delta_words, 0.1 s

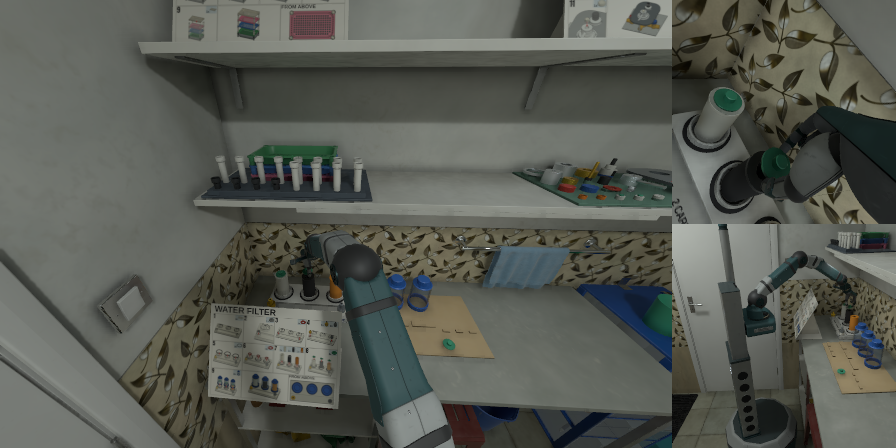R -123 658 736, 0 100 0, -34 0 94, 25, tips 15 19 125, 15 73 125, 7 44 67. Base. Camera 847, 0 50 86, 100 0 0

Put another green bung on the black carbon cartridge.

R down 12 tipaway 0 close 15t500505500i500495499m500500500 B500500500
